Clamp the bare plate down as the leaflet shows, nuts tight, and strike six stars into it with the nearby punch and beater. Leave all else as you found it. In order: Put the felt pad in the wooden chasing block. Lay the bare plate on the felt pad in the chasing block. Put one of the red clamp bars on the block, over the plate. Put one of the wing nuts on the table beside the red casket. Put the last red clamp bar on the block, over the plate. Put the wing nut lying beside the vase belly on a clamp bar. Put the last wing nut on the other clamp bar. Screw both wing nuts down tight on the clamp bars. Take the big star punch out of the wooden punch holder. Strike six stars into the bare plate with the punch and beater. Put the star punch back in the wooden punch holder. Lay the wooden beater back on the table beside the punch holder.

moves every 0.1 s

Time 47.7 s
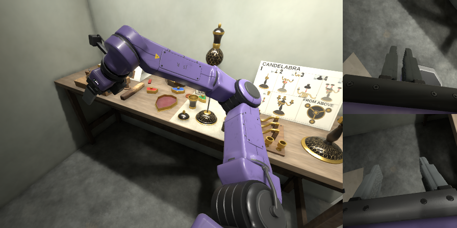C538 R440563356437571533546500589070e549561347 L398589268488582556598500520014e414527155 E448537

L500500501 B514499463
B516499458
B517499454
B519499449
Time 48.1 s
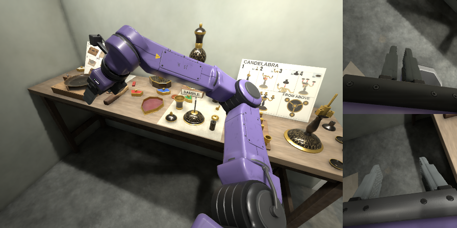C538 R440563356437571533546500589070e550561347 L398589268488582556598500520014e414527155 E448537

R501500500 B521499445
B522499440
R501500501 B523498437
L501500501 B525498433
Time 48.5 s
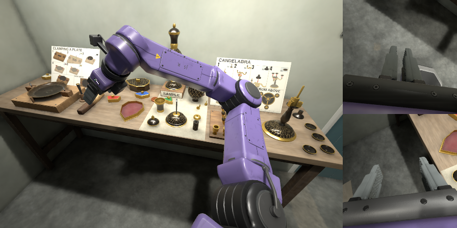C538 R441563356437571533546500589070e550561347 L398589268488582556598500520014e414527155 E448537

L501500501500501500500 B526498429
B527498427
B528498423
B530497420
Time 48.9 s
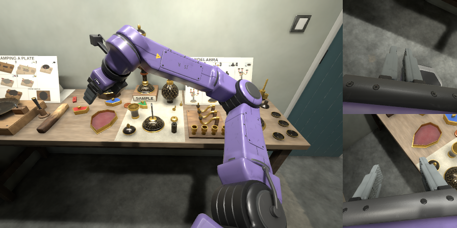C538 R441563356437571533546500589070e550561347 L398589268489582556598500519014e414527156 E448537

B531497417
B531497416
B532497415
R501500500 B532497412
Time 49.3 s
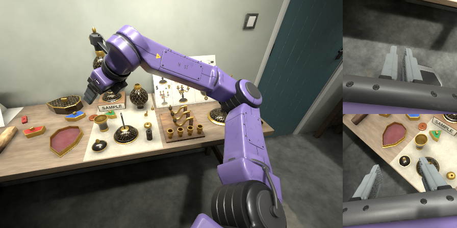C538 R441563356437571533546500589070e550561347 L398589268489582556598500519014e414527155 E448537

B533497410
B533497409
B534496408
B534496407
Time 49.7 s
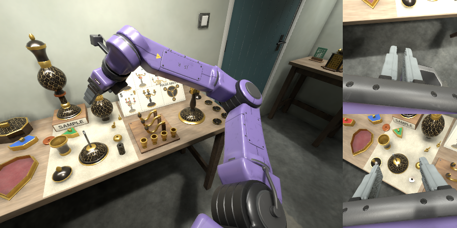C538 R441563356437571533546500589070e550561347 L398589268489582556598500519014e414527156 E448537

B534496408
B534496410
B534496410
B533496412
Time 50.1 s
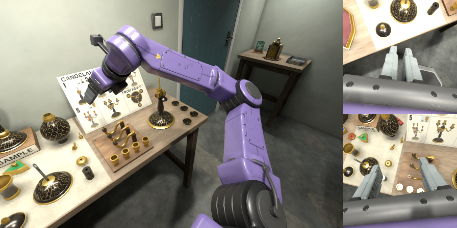C538 R441563356437571533546500589070e550561347 L398589268489582556598500519014e414527156 E448537

B533497413
B532497415
B532497416
B531497417
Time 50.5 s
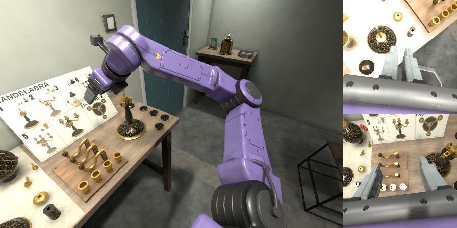C538 R441563356437571533546500589070e550561347 L398589268489582556598500519014e414527156 E448537

B531497420
B529497423
B528497426
B527497429
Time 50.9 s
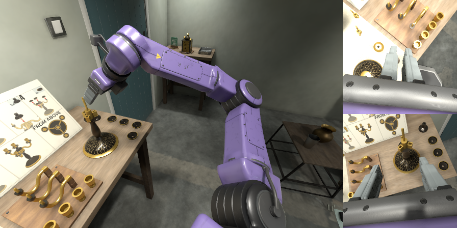C538 R441563356437571533546500589070e550561347 L398589268489582556598500519014e414527155 E448537

B527497432
B525498437
B524498441
B522498444
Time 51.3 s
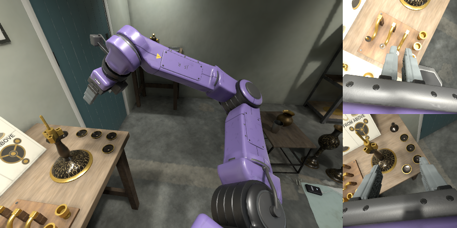C538 R441563356437571533546500589070e550561346 L398589268489582556598500519014e414527155 E448537

R500499499 B521498446
B519498451
B518498455
L500500499 B516499459
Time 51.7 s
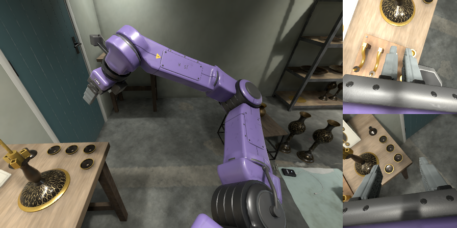C538 R441563356437571533546500589070e550561347 L398589268489582556598500519014e414527155 E448537

B514499464
R500499498 B512499468
R500499498 B511499471
L500499499 B509499476
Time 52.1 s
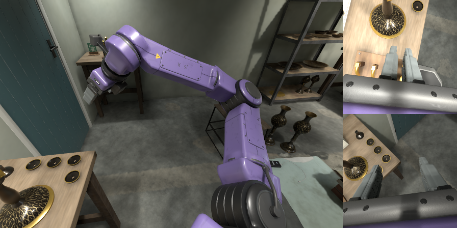C538 R440563356437571533546500589070e550561347 L398589268489582556598500519014e414528155 E448537

B507499481
L500500499500499500500 B505499485
R499499499 L500500498 B503499489
hold
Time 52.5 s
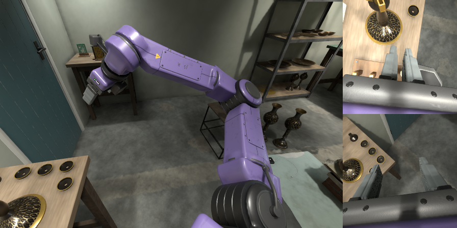C538 R440563356437571533546500589070e550561347 L398589268489582556598500520014e414527155 E448537

hold
R500500499
hold
hold
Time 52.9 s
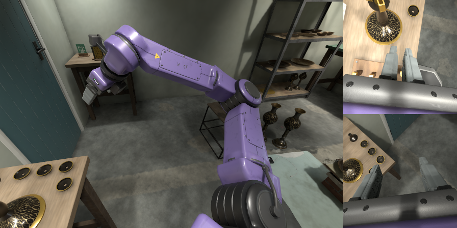C538 R440563355437571533546500589070e549561347 L398589268488582556598500520014e414527155 E448537

hold
hold
hold
B500500500
E508500
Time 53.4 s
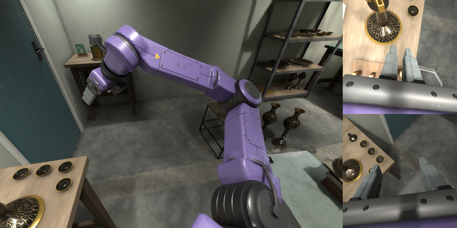C538 R440563355437571533546500589070e550561347 L398589268488582556598500520014e414527155 E448537

E524499
E549498
E576497
E604496
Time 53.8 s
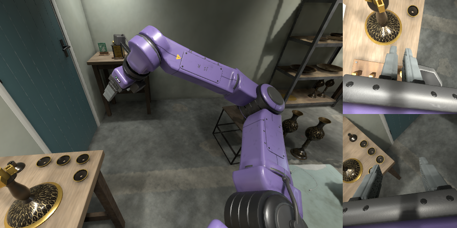C537 R460563363443571542559500581070e567561338 L405589282497582557600500505014e404528168 E457537

E628495
E649494
E666493
E679492
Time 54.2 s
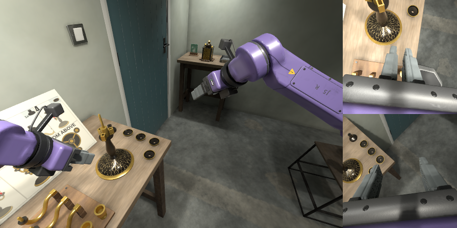C536 R538564362474571566593500537070e615562284 L449590323528582550587500451014e388528227 E489536

E686492
E688492
E684492
E676493
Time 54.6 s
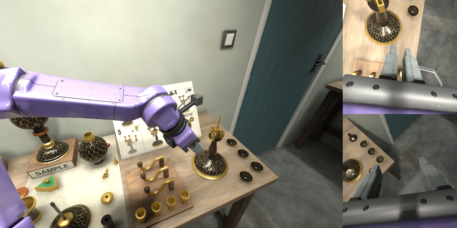C534 R621564297527571566593500463070e622563188 L529591331555582517529500404014e419529304 E533534

E662493
E645494
E623495
E597496
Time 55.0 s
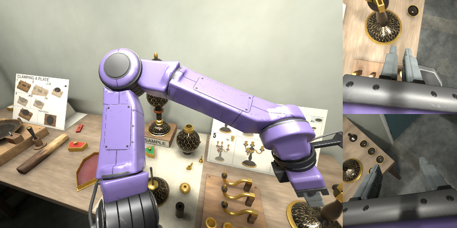C533 R639565211560571537553500415070e575563122 L585591293554582481467500406014e480529336 E569532

E569497
hold
hold
hold
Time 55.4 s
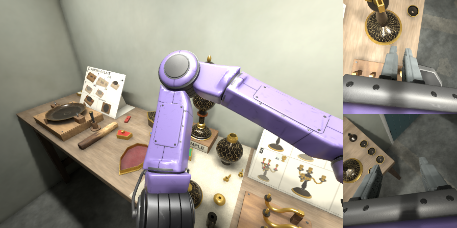C532 R631565179567571522532500405070e549563107 L598591271548582469446500416014e506530337 E583532

hold
hold
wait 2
L497501515502504501503e496513514
L493501531504508502505e492528527
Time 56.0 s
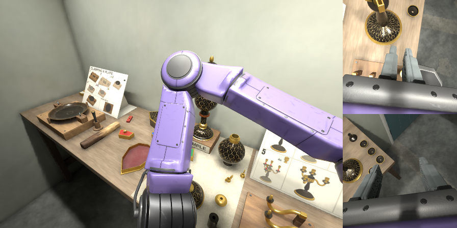C532 R631565178567571522531500405070e548563107 L598592271548582469445501416017e506530338 E583531

L489502550507513502500e487545540
L487503562508516503504e485555543
L486504568509518503500e484560540
L485504570510519504503e485560534
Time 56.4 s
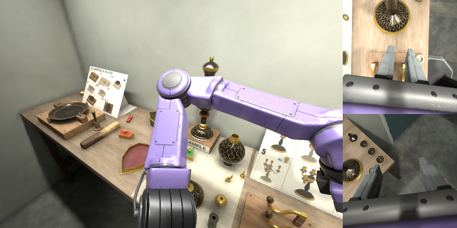C532 R631565178567570522531500405070e548563106 L595592287541586468433505426023e502546351 E583531

L485504570510519504500e487556526
L485504570511519504503e490552520
L484504571510519504500e492547515
L484504571511519504504e494541511
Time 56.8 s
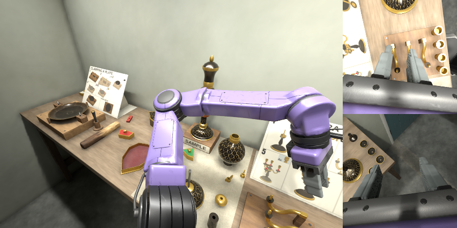C532 R631565178567571522531500405070e548563107 L590593309531590470419509443029e498563358 E583531

L484504572510519504500e496533507
L484504572511519504503e496528505
L485503572510519504500e498520503
L484503572511519505503e499513502
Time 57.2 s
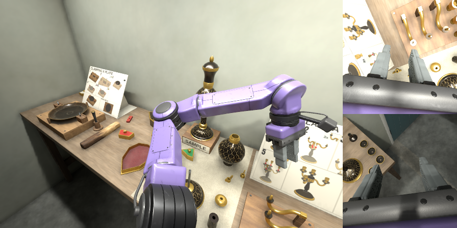C532 R631565178567571522531500405070e548563106 L585594331522594474408511462036e496574361 E583531

L485503572511519505500
L484503572511519504503
L485502572510519504500
L485502572510519504504
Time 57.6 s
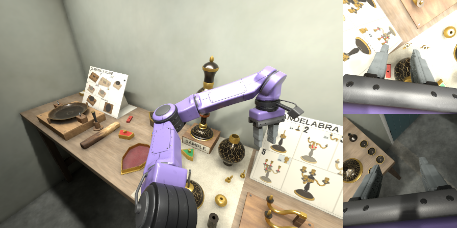C532 R631565178567571522531500405070e548564106 L581595354514597481402510483042e496576361 E583531

L485502572510519504500
L486502570511518504500
L487502562510516503500
L490501550508513503500
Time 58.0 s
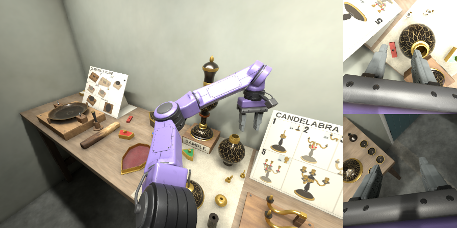C532 R631565178567571522531500405070e548564106 L577596373508599487400508501046e497573360 E583531

L493500533505509502500
hold
hold
hold
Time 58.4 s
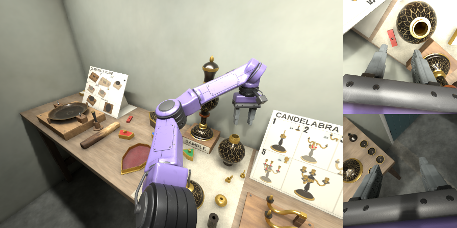C532 R631565178567571522531500405070e548564106 L574596384504600492401505511046e498571360 E583531

L500500500501500500500
L500500500
L504506505501500500504
L511515514501501501500e512498499
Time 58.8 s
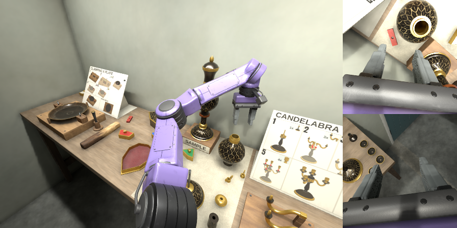C532 R631565178567571522531500405070e548563106 L575597384504600493401505511050e499571360 E583531

L517526522501501501503e518495498
L521536525500502501500
L519540523
L513541516501501500500
